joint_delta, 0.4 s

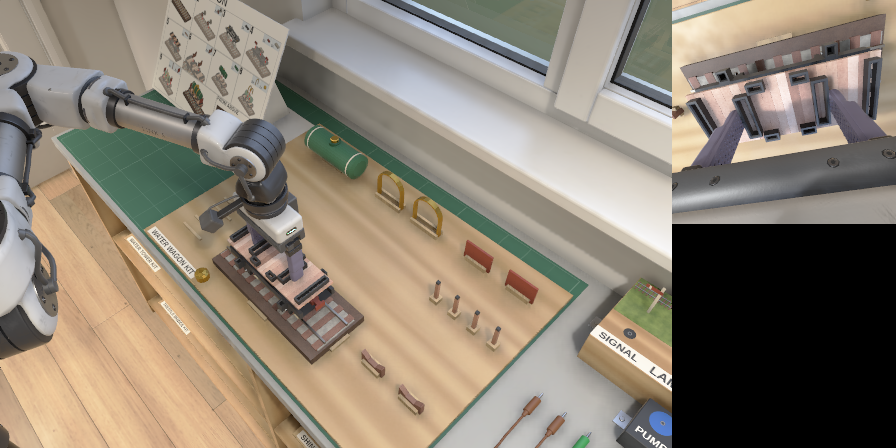R joints -62 93 96 134 -88 -84 -63, 585 -30 116, 0 0 -100, 16 99 0, 90. Torso joints 645. Base. Camera 236 -476 817, 49 44 -75, 62 -78 -5

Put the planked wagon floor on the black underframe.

R503492516497516505499496
